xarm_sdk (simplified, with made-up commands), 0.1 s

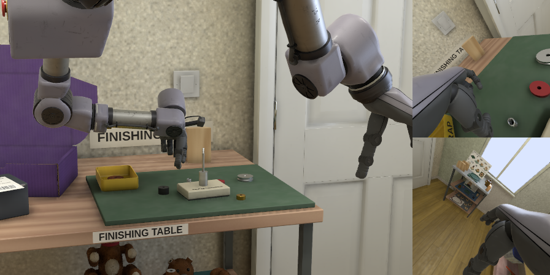R 487 -386 271, 0 0 -100, 100 0 0, 96, tips 15 -12 123, 26 105 124, 5 106 125, -16 106 122, -40 102 103. L 363 531 64, 0 2 -100, -30 -95 -2, 35, tips 15 -12 113, 24 -81 115, 5 -43 74, -11 -40 66, -27 -38 59. Base. Camera -78 -1260 524, 27 94 -20, 96 -28 0
right.set_servo_cartesian([486.9, -386.2, 270.6, 180.0, 0.1, 90.0])
right.set_gripper_position(850)
right.move_thumb(15.0, -12.0, 123.1)
right.move_index(25.9, 105.4, 124.4)
right.move_middle(5.0, 106.3, 125.3)
right.move_ring(-16.1, 106.2, 121.7)
right.move_little(-39.7, 102.0, 103.2)
left.set_servo_cartesian([362.9, 531.3, 64.2, -178.9, 0.2, -17.2])
left.set_gripper_position(310)
left.move_thumb(15.2, -12.0, 112.8)
left.move_index(23.9, -80.8, 114.5)
left.move_middle(5.0, -43.2, 73.8)
left.move_ring(-11.3, -40.0, 65.6)
left.move_little(-27.1, -37.7, 59.3)
base.move(0.0, 0.0, 0.0)

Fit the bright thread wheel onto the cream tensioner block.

right.set_servo_cartesian([486.6, -385.9, 270.9, 180.0, 0.0, 90.0])
left.set_servo_cartesian([417.8, 522.8, 56.6, -179.0, 0.2, -25.2])
left.set_gripper_position(301)
left.move_thumb(15.2, -12.8, 112.3)
left.move_index(23.9, -80.1, 113.7)
left.move_middle(5.0, -43.2, 73.9)
left.move_ring(-11.5, -39.7, 65.6)
left.move_little(-27.3, -37.6, 59.3)
base.move(0.0, 0.1, 0.0)
